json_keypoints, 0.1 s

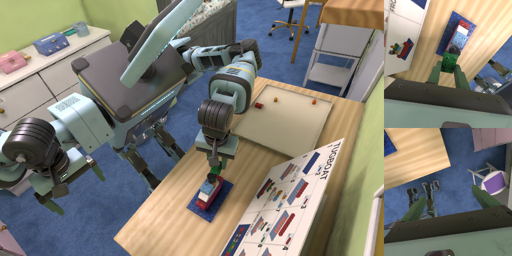R 301 -379 224, 0 0 -100, 0 -100 0, 110. L 496 -49 148, -1 1 -100, -94 -33 1, 31. Base. Camera 743 -357 718, -52 47 -71, 75 66 -11
{"right": {"points": [300.8, -378.5, 343.8, 300.8, -313.7, 223.7, 300.8, -443.7, 223.9]}, "left": {"points": [497.8, -50.2, 267.6, 472.3, -57.5, 147.9, 520.2, -40.6, 147.4]}, "base": [0.0, 0.0, 0.000]}

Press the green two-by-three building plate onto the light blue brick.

{"right": {"points": [300.7, -378.5, 343.8, 300.7, -313.5, 223.8, 300.8, -443.5, 223.8]}, "left": {"points": [498.7, -91.9, 265.1, 487.0, -93.2, 145.2, 508.0, -89.0, 145.1]}, "base": [-0.2, 0.1, 0.000]}
